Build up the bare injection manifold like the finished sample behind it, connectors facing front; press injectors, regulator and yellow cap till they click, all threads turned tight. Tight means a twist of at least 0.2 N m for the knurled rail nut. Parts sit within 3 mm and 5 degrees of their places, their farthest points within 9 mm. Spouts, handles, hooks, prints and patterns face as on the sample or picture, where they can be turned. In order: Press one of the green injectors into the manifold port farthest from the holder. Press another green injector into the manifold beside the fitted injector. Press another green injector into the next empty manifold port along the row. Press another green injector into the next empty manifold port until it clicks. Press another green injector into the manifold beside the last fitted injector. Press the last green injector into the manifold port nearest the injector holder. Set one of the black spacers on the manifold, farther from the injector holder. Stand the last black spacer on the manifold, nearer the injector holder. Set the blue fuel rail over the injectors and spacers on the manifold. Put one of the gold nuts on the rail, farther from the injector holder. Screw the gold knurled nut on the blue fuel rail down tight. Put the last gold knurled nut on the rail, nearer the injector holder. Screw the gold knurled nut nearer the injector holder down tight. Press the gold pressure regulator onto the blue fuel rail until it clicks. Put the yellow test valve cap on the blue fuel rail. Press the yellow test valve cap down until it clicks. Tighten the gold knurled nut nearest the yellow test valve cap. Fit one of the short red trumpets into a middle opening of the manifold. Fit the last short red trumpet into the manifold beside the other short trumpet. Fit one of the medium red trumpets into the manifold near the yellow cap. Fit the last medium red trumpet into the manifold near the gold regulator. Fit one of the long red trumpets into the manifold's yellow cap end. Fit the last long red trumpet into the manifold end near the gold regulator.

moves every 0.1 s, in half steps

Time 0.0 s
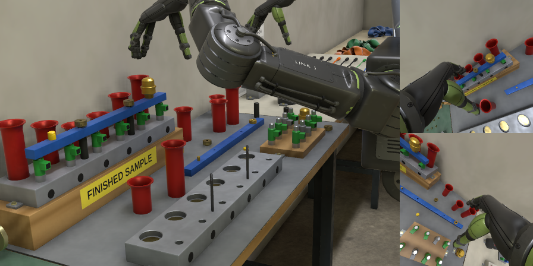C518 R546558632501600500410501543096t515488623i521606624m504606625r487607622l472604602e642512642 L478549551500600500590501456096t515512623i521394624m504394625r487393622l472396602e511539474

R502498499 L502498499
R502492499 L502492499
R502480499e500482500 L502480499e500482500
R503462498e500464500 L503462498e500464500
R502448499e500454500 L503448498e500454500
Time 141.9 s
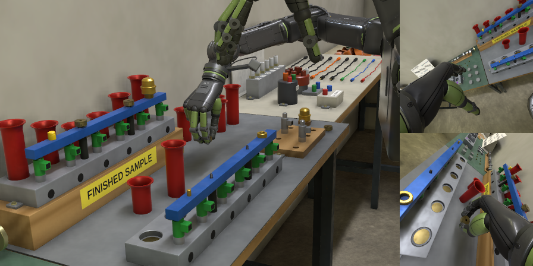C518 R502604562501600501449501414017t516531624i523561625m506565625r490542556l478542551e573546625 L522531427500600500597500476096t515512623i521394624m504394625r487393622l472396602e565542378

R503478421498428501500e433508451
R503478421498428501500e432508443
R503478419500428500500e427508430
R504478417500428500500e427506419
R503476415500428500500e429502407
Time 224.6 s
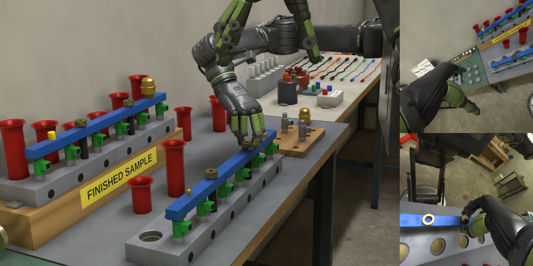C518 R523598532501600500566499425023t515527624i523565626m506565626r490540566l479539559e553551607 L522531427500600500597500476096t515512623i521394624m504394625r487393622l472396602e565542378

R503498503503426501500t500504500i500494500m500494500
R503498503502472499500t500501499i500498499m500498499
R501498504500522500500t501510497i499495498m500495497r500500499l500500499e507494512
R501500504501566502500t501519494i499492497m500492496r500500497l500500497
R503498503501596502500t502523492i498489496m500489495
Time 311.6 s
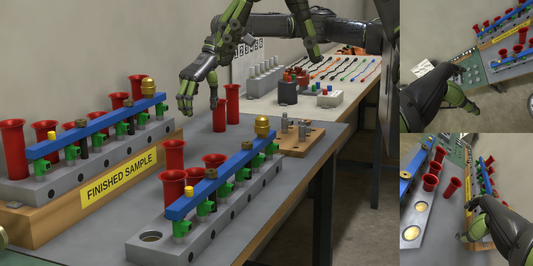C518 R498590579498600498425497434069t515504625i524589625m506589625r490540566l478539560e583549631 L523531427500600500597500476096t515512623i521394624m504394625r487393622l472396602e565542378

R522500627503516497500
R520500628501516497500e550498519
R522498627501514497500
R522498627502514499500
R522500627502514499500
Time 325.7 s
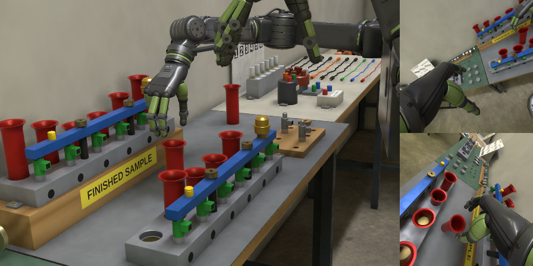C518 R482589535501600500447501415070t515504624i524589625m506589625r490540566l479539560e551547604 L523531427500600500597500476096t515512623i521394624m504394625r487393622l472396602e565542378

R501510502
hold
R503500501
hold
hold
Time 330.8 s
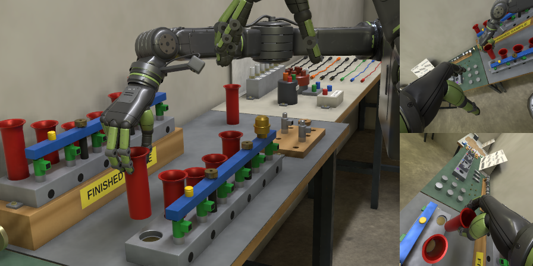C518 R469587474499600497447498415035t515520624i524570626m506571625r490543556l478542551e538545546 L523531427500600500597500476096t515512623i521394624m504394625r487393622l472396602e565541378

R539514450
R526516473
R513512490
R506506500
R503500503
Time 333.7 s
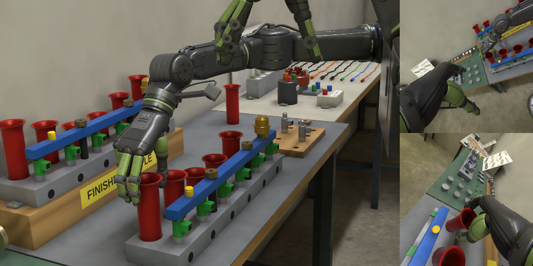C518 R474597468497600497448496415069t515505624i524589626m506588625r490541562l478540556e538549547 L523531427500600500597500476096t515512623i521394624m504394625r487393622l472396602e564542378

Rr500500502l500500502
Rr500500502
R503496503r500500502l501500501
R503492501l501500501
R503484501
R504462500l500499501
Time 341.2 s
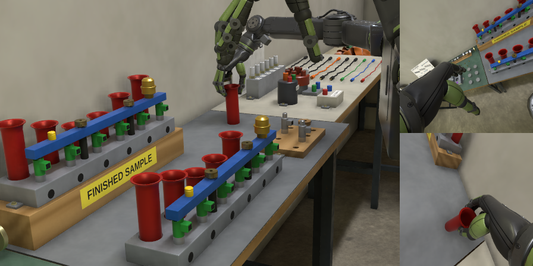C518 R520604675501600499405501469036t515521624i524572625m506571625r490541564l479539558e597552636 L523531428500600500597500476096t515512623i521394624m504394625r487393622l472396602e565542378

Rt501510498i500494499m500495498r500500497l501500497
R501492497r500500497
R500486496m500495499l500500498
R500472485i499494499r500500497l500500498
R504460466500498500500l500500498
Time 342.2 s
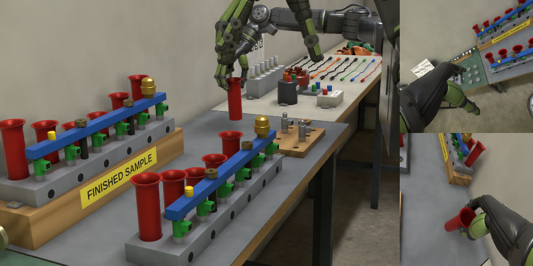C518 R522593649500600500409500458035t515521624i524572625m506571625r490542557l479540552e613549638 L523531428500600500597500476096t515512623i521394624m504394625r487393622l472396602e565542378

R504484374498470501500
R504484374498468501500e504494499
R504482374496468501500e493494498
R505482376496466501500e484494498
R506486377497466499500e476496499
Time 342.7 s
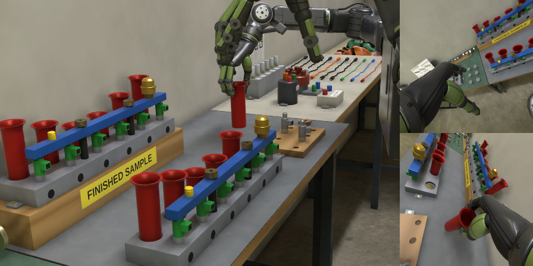C518 R523589615499600499425499434035t515521624i524572625m506571625r490542556l478541551e614548638 L523531428500600500597500476096t515512623i521394624m504394625r487393622l472396602e565542378

R505482376498468501500e467496498
R505484376498472501500e462494496
R504486378498476501500e455492494
R504488378498480501500
R504496391498486501500
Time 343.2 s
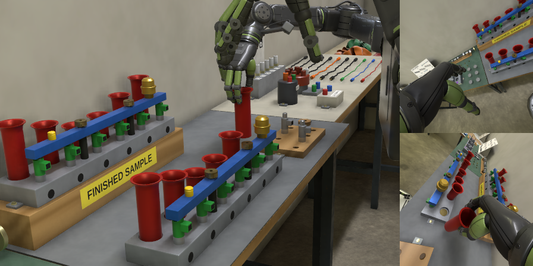C518 R524586582500600498444498417035t515521624i524572625m506571625r490542556l478541551e603547637 L523531427500600500597500476096t515512623i521394624m504394625r487393622l472396602e565542378

R503508411497492499500
R505518442
R504522471498498501500
R503516490
R502508499
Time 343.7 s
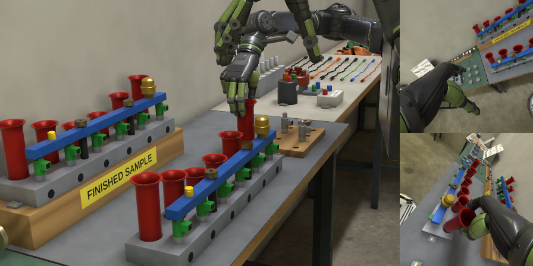C518 R525590568500600497447497415035t515521624i524572625m506571625r490542556l478541551e596548636 L523531427500600500597500476096t515512623i521394624m504394625r487393622l472396602e565542378

hold
hold
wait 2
R503498501
R503500503
hold
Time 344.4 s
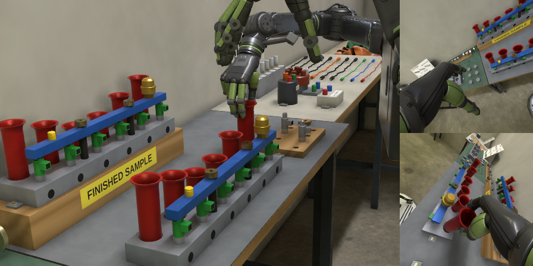C518 R525591569500600497447497415035t515521624i524572625m506571625r490542556l478541551e596548636 L523531427500600500597500476096t515512623i521394624m504394625r487393622l472396602e565542378

hold
Rm499494498r500501500l500501499
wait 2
R503500501
R503506501501500502500
R503516501
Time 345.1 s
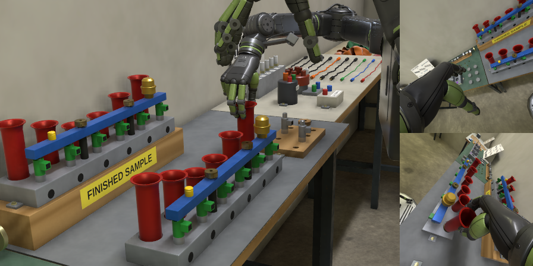C518 R525591569499600497447497415035t515521624i524572625m505570625r490543556l478542551e597548636 L523531427500600500597500476096t515512623i521394624m504394625r487393622l472396602e565542378

R503524501499500503500
R503524501
R503518501
R503510501
hold
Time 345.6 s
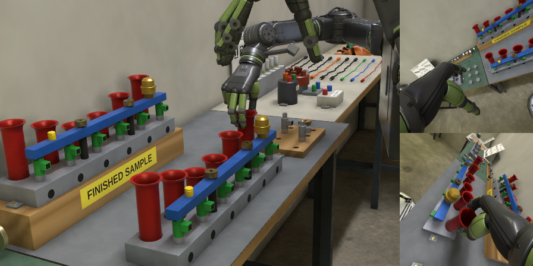C518 R525597569498600496447496415035t515521624i524572625m505570625r490543556l478542551e598550636 L523531427500600500597500476096t515512623i521394624m504394625r487393622l472396602e565542378

hold
Rt501508499i499495499m500496499
Rt500503500i500498500m500499500
Rt500499500i500501500m500501500
Rt500497500i500503500m500503500
Rt500495500i500505500m500505500
Rt500485500i500515500m500517500r500499502l501498504
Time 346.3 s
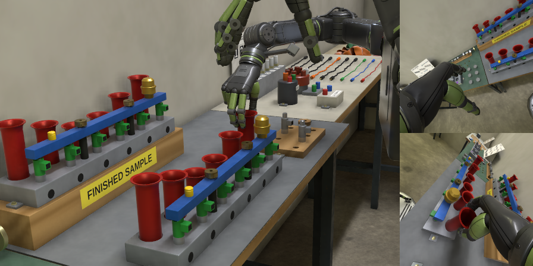C518 R525597569498600496447496415045t515516624i524576625m505575625r490543556l478542551e598550636 L523531427500600500597500476096t515512623i521394624m504394625r487393622l472396602e565542378

Rt500488500r500498506l500499503
Rm501510500r500499504l501498505
Rl500499503
Rr500500502
Rl500500502
Rr500500502
R502496499r500500502l501500502
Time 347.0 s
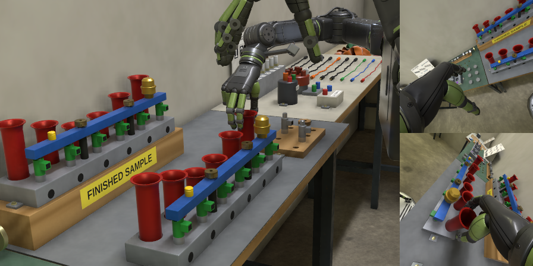C518 R525597569498600496447496415068t515505624i524588625m506588625r490541563l478539557e598550636 L523531427500600500597500476096t515512623i521394624m504394625r487393622l472396602e565542378

R502492499r500500502l501500502
R501486502r500500502
R501468502e499484498
R504450500t500495500i500506500m500505500r500499501
R515438505t500494500m500506500r500499501
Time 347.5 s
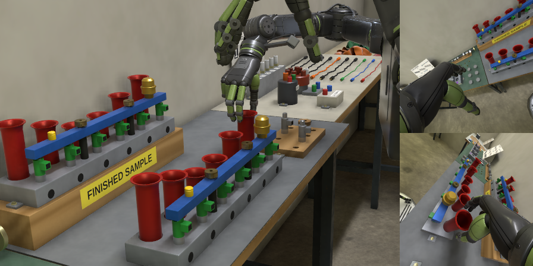C518 R525591569498600497447496415070t515504624i524590625m506590625r490541565l479539559e597548636 L523531427500600500597500476096t515512623i521394624m504394625r487393622l472396602e565542378

R532434511
R563436523
R589440534
R605446538
R610454539
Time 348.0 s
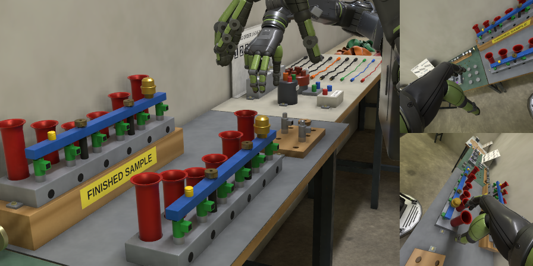C518 R542575575498600497447496415079t515500624i524594625m506594625r490540566l479539559e615546638 L523531427500600500597500476096t515512623i521394624m504394625r487393622l472396602e565542378

R600466536
R585480529
R557500520
R533514513
R513514506
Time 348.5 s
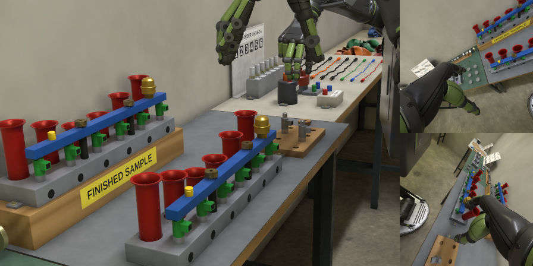C518 R562571582498600497447496415079t515500624i524594625m506594625r490540566l479539559e636549636 L523531427500600500597500476096t515512623i521394624m504394625r487393622l472396602e565542378

R503508503
hold
hold
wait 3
R497500499
hold
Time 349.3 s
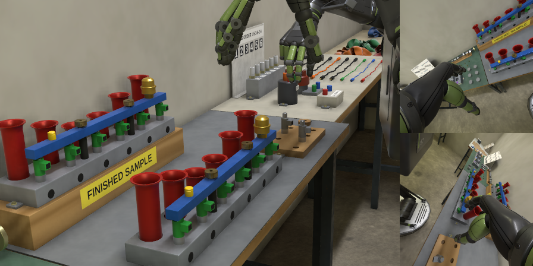C518 R562573582498600497447496415079t515500624i524594625m506594625r490540566l479539559e637549636 L523531427500600500597500476096t515512623i521394624m504394625r487393622l472396602e565542378

hold
hold
hold
hold
hold
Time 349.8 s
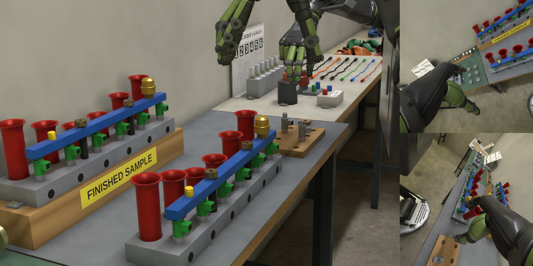C518 R562573582498600497447496415079t515500624i524594625m506594625r490540566l479539559e637549636 L523531427500600500597500476096t515512623i521394624m504394625r487393622l472396602e565542378

hold
hold
hold
hold
hold
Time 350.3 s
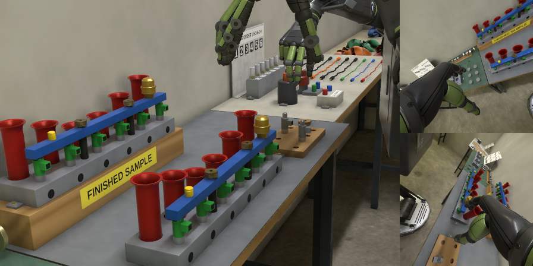C518 R562573582498600497447496415079t515500624i524594625m506594625r490540566l479539559e637549636 L523531427500600500597500476096t515512623i521394624m504394625r487393622l472396602e565542378

done
